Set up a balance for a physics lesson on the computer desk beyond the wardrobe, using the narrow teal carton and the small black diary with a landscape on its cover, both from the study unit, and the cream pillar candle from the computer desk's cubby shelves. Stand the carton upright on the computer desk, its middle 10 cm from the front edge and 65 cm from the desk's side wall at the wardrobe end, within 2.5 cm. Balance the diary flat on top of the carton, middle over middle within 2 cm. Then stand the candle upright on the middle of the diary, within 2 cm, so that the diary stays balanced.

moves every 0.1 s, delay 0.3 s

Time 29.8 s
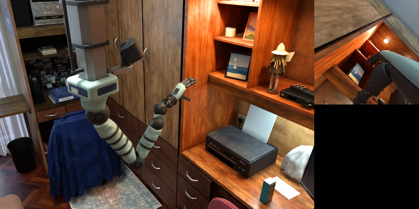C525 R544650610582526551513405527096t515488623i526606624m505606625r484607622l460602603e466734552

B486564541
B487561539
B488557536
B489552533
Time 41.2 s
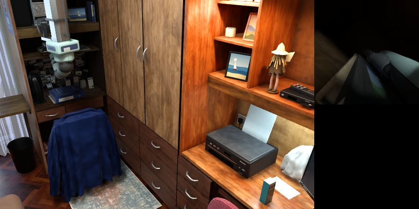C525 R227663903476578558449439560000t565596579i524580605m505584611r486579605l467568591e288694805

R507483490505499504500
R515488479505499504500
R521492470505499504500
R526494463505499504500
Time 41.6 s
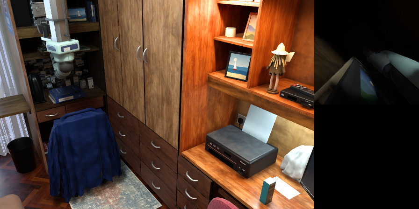C525 R228658902474574562449435557000t565596579i524580605m505584611r486578605l467568591e289694805

R528494460507498505500
R527497460510497508500
R524501463511497510500
R520505469511497511500
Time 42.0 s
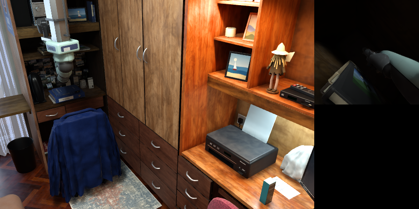C525 R236653889468567567453427550000t565596579i524580605m505584611r486578605l467568591e295703802

R517506474511497511500
R516506477511497510500
R513505481510497509500
R510504485508498508500
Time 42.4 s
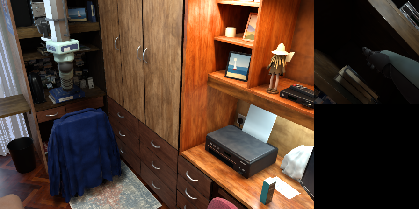C525 R246652873457550575462414535000t565596579i524580605m505584611r486578605l467568591e305719792

R508503489506498506500
R505502493504499504500
R502501497502500502500
hold
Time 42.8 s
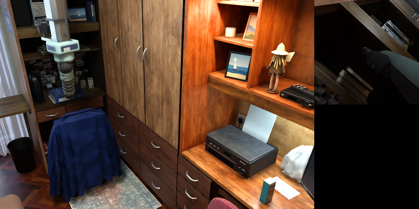C525 R252653865449532580474406520000t565596579i524580605m505584611r486578605l467568591e311730780

hold
hold
Rt501498501i500501502
Rt511481513i500505511m500502503r500501502
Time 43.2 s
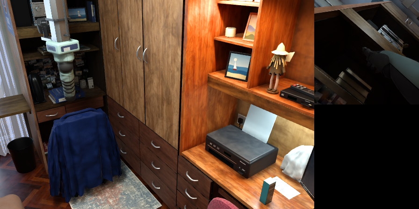C525 R253654863447526580477404517000t565596579i524580605m505584611r486578605l467568591e313732776

R501500500t507450532i501514518m500507507r500506508l499504506
Rt481423541i502525514m500513510r499516513l497515514
Rt446416530i501517507m500518510r498523512l495527512
Rt450446513r498519507l494527504
Rt470469499m500507503l497514499
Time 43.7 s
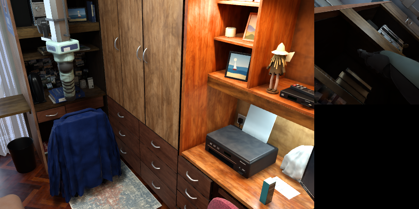C525 R253654863447527580477404517000t575575594i524588618m505587615r486581609l467569593e313732776

Rt487488497
Rt493494498m500501500l500501499
Rt495505501i500497501m500497500r500497500l500499500
R499500500501500500500t498509501i499494501m500493500r501493500l501497501
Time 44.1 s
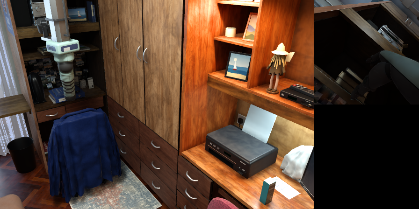C525 R253654863447527580477404517096t523494625i526605624m505606625r484606622l460601604e313732776

R498500501t499511501i499491501m500490500r501491500l501495502
R498500502501500501500t500511500i499491500m500489500r501490500l501495502
R498500504t500510500i499491500m500490500r501490500l501494501
R498501504501500501500t500510500i499490500m500490500r501490500l501493500
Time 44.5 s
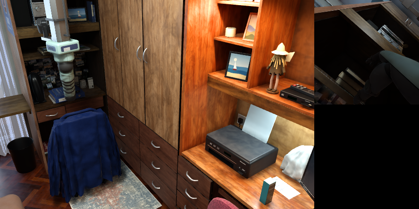C525 R253654863447526581477404516093t515494625i526602626m505603626r484602622l462594607e313732776

R497500504502499501500t500510500i499490500m500490500r501490500l502491500
R496500505502500501500t500510500i499490500m500489500r501489500l502491500
R496500506502500501500t500509500i499490500m500489500r501489500l502491500
R496501506502500502500t500509500i499490500m500489500r501489500l501495500
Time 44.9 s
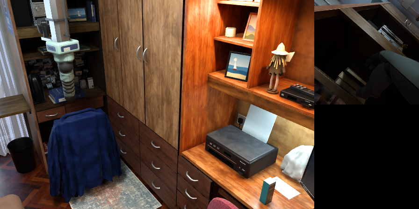C525 R252654864446524581478403514067t515507625i524589626m505589626r485589622l464584609e312732776

R496501506502500502500t500508500m500495500r500495500l501496500
R495501506502500501500t500503500i499494500m500495500r500495500l501496500
R495500506502500501500i500498500m500499500r500496500
R495501506502500502500t500505499i500495499m500497499
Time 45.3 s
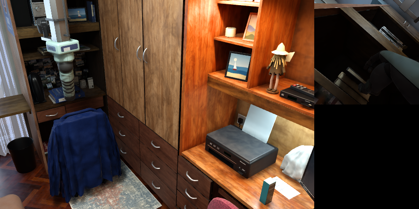C525 R251654866446520581480403511041t515519625i523575626m505575626r487575622l466574609e312732776

R495501506503500502500t501512497i499493498m500496499
R496502507503500502500t501513497i499492498m500495499r501494500l501495500
R496501507502500502500t499498500i500502500m500500501r500500499l500501500
R496501505502500501500t499492502m500501501r500502500l500501500
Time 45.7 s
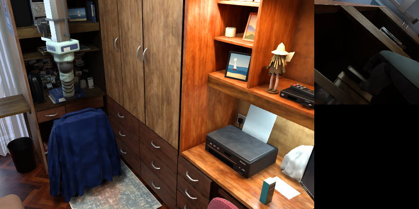C525 R248654869445517582483402508032t515523625i522570626m505571625r487569622l467570609e310731777

R496501505502500501500t499491502r500503500
R496501505502500501500t500495501i500502501
R496502504t500499500
R497503503501500501500t500501500
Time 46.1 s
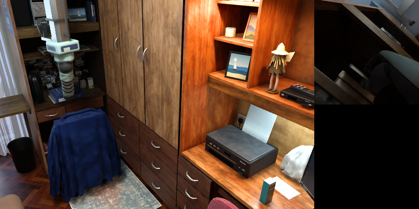C525 R247654872445512583485401505026t515526624i522567625m505568625r487568621l467569609e310731777

R498503503501500501500t500502500
R499503502
R500502501
hold
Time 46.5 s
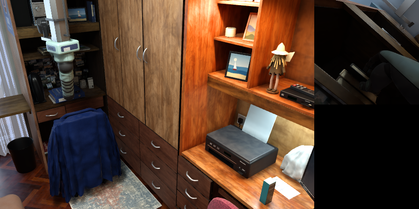C525 R245655874445510583486401502031t515523625i522569626m505568626r487569622l467569609e309730777

hold
R500500500t500505500i500496500m500496500r500497500l501497500
Rt500506500i499494500m500494500r500495500l501495500
Rt500506500i499494500m500494500r500495500l501495500
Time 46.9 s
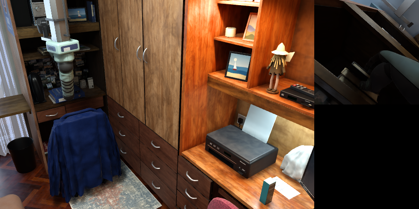C525 R245656874445509583487401502030t515524625i522569626m505568626r487569622l467569609e309731777

Rt500506500i499494500m500494500r500495500l501495500
Rt500505500i499494500m500494500r500495500l501495500
Rt500506500i499494500m500494500r500495500l501495500
Rt500500499i499493499m500494499r500495500l501494500
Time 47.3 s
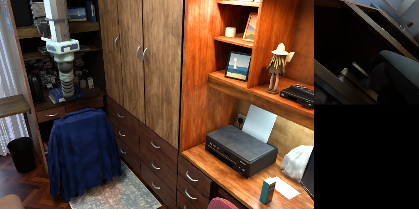C525 R245656874445509583487401502017t515531625i522563626m505562626r488564622l468564609e309731777

Rt500500499i500498499r500495500l501494500
Rt501517495i499492497m500496498r501493500l501494500
Rt504532487i499486494m500494496r501494500
Rt506541479i498479491m500490495
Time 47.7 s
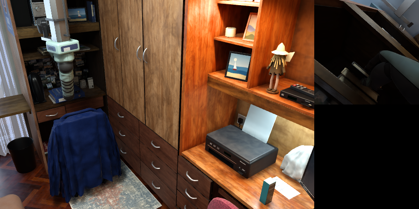C525 R245656874445509583487401502010t515532625i521557626m505556626r488558622l470557610e309731777

Ri498479490r501493497
R500498500501500500500t505538480m500489495r501491496l500499500
R500495500502499501500
R501490498503499502500r501492496
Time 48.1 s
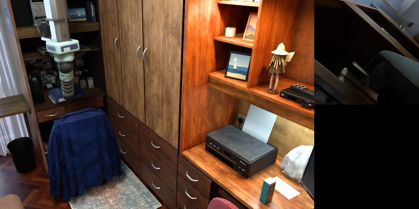C525 R245656874445509583487401502006t515536624i521557626m505556625r489554623l471553610e309731777

R503484496504500502500
R505482492505500502500
R508486488
R509492487502500500500
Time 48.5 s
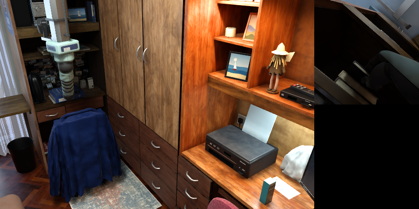C525 R245653874444505583488401498006t515536624i521558626m505556626r489553622l471552610e309730778

R507496490
R504498495
R501499498500500501500
hold
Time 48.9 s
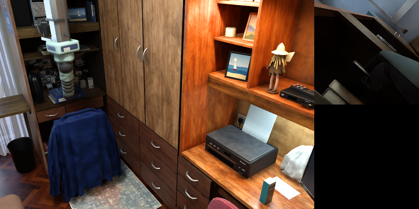C525 R248648869444501583489401494006t515536624i521558626m505556626r489553622l471552610e310730778

hold
hold
B499500499
B496501496
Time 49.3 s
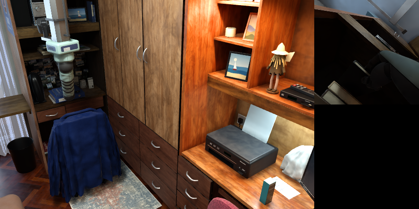C525 R249647868444501583490401494006t515536624i521558626m505556626r489553622l471552610e310731777

Rt505536481i498477489m500489494 B491503491
B485504485
B480505480
B475507476
B471509471
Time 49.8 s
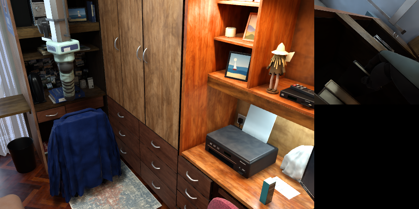C525 R253647867446501584490401494006t515536624i521558626m505556626r489553622l471552610e312731776

B466510466
B462511462
B458513457
R500500500 B454514453
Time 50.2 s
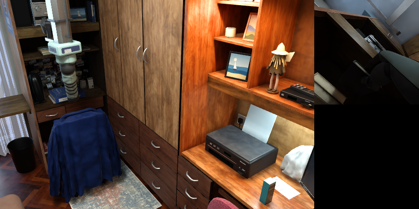C525 R271647863453501588489401495006t515536624i521558626m505556626r489553622l471552610e321731768

B450515450
B447517447
B444518443
B441519440
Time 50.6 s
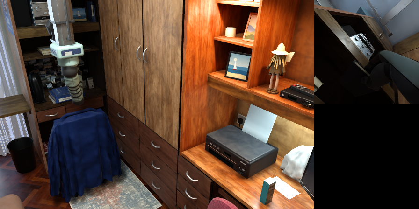C525 R301647852465501594488401496006t515536624i521558626m505556626r489553622l471552610e337731752

B439519438
B437520436
Rt504536482r501492496 B435521434
B433522432
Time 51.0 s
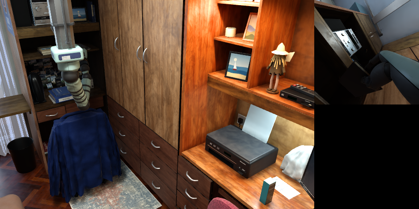C525 R337647832482501598488401499006t515536624i521558626m505556626r489553622l471552610e353731728

B432523431
B431523431
B431523430
B432522430
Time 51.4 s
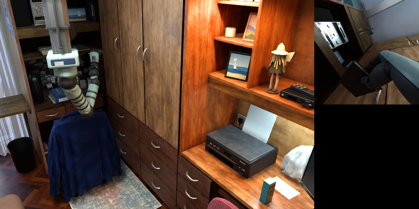C525 R373647802503501600488401501006t515536624i521558626m505556625r489553622l471552610e367731696

B432522431
B433522432
B434522433
B435521434
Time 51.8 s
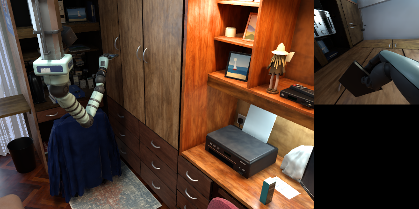C525 R403647762525501597488401504006t515536624i521558626m505556625r489553622l471552610e375731661

B437520436
B439520438
B442519441
B444518444
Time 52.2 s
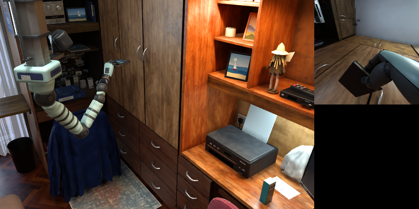C525 R423647719544501590489401506006t515536624i521558626m505556625r489553622l471552610e374731625

B448516447
B451515450
B455514454
B459512458
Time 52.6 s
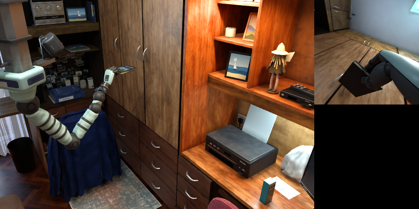C525 R433647679560501580491401508006t515536624i521558626m505556625r489553622l471552610e368731595

B463511463
Rt504535483r501491495 B467510467
B472508472
B477506477
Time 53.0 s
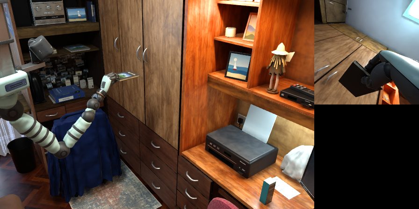C525 R436647648570501571492401509006t515536624i521558626m505556625r489553622l471552610e359731572

B481505481
Rr501493496 B486504486
B491502492
B497501496
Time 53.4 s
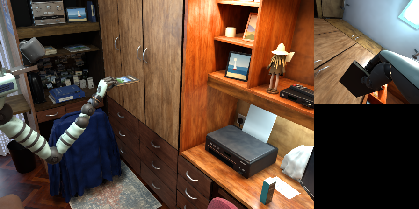C525 R435647629576501565493401510006t515536624i521558626m505556625r489553621l471552610e352731559

B502499497
B507496494
B513492489
B518489483
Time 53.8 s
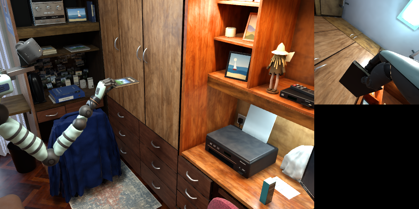C525 R435647624578501563493401510006t515536624i521558626m505556625r489553621l471552610e349731555

B523486478
B528482473
B532479469
B536477465
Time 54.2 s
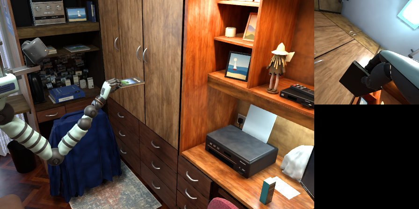C525 R445647621580501560493401510006t515536624i521558626m505556625r489553621l471552610e355731556

B540474462
B544471458
B548469454
B550467451
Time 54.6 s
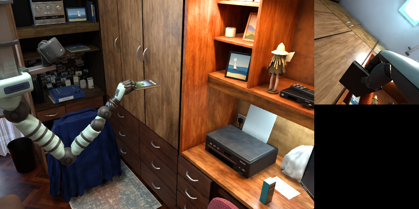C525 R470647613586501551494401511006t515536624i521558626m505556625r489553621l471552610e373731557

B552465449
B555463447
B557463446
B558462444
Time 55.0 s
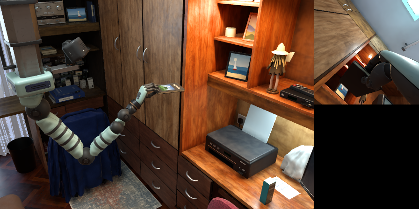C525 R504647598592501538496401511006t515536624i521558626m505556625r489553621l471552610e399731556

B558461443
B559460443
Rt503535483 B559460443
B558461443
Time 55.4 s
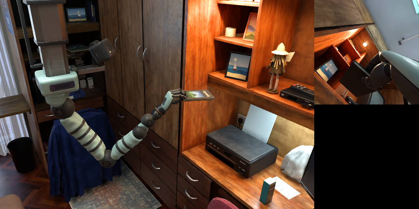C525 R542647573598501522498401512006t515536624i521558626m505556625r489553621l471552610e430731550

B557462444
B556463446
B554464448
B552466450
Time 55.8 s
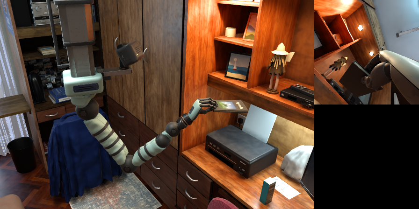C525 R575647541600501504500401512006t515536624i521558626m505556625r489553621l471552610e462731538

B549467453
B546470456
B543472459
B539475462
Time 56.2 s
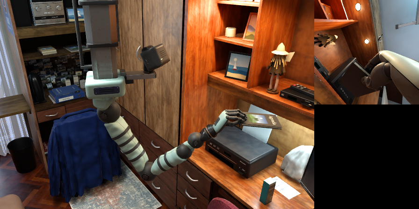C525 R600647507599501488502401512006t515536624i521558626m505556625r489553621l471552610e488731522

B535478467
B530481471
B525484475
B521487480
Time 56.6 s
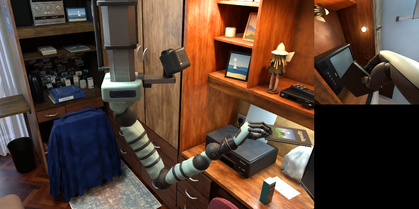C525 R615647479597501476503401512006t515536624i521558626m505556625r489553621l471552610e507731507

B516490485
B511494490
B505497496
hold
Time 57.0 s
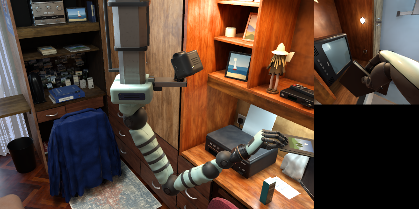C525 R622647461595501469504401511006t515536624i521558626m505556625r489553621l471552610e517731497

hold
hold
hold
hold
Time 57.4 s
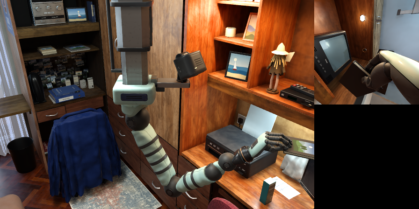C525 R623647458595501468505401511006t515536624i521558626m505556625r489553621l471552610e520731494

R500503500
R500509500e500509500
R500517500e500518500
R500522500e500522500
R500522500t503534484m500489494e500521500
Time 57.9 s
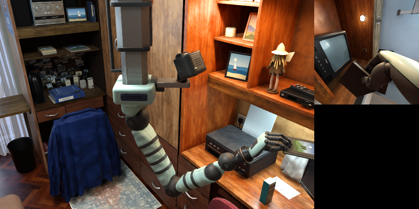C525 R623648459595501468504401511006t515536624i521558626m505556625r489553621l471552610e519731494

R500519500e501520499
R500511500e502514499
hold
hold
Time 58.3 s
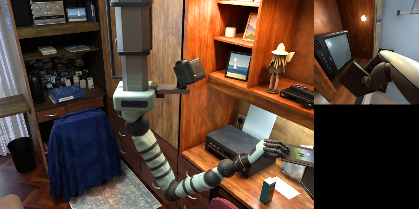C525 R623657459595501468505401511006t515536624i521558626m505556625r489553621l471552610e519740494

hold
hold
hold
R501503504
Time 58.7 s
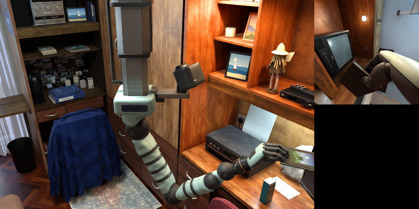C525 R623660459595501468504401511006t515536624i521558626m505556625r489553621l471552610e520744494

R501508509
R502514517
R503521524
R503527532499500499500
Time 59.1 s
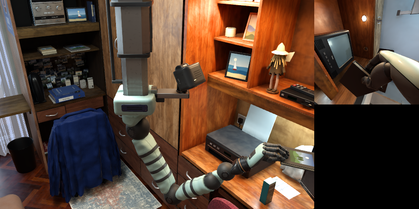C525 R624660459595501468505401511006t515536624i521558626m505556625r489553621l471552610e519744495

R504531537
R504532538
R504532538
R504533539499501500500
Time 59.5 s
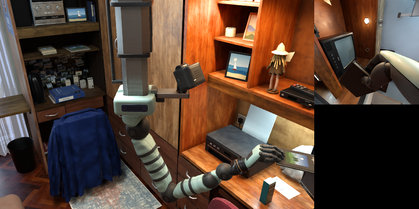C525 R625669470595500468504401512006t515536624i521558626m505556625r489553621l471552610e514748502

R505533539
R505533539499500499500
R505533538
R504533539
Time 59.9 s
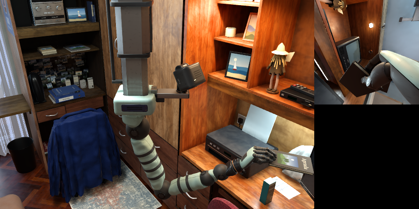C525 R627684487594500467504401513006t515536624i521558626m505556625r489553621l471552610e507752512

R504532539499500500500
R505533538
R505533538499500499500
R505535536
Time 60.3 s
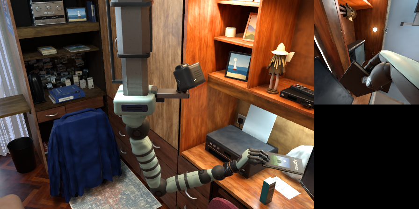C525 R629699504594499467503401513006t515536624i521558626m505556625r489553621l471552610e501754519

R506537533
R507540529
R508543524
R509543517499500500500
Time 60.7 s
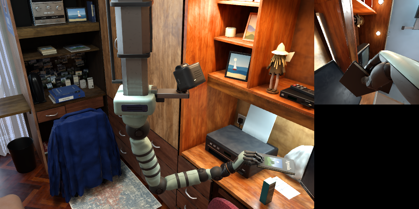C525 R631714521594498467503401515006t515536624i521558626m505556625r489553621l471552610e500754523

R509541511
R508534506
R507526504
R505518501
